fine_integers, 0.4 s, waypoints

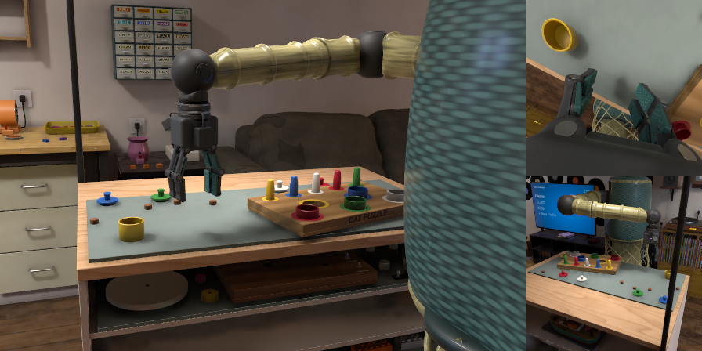R 616 167 107, -1 0 -100, -6 -100 0, 66. Camera -240 675 380, 76 -61 -24, -62 -79 2
61580,16709,10680,31381,-975,-126,6573

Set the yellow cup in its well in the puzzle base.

67278,28229,8205,31442,-969,8,6572
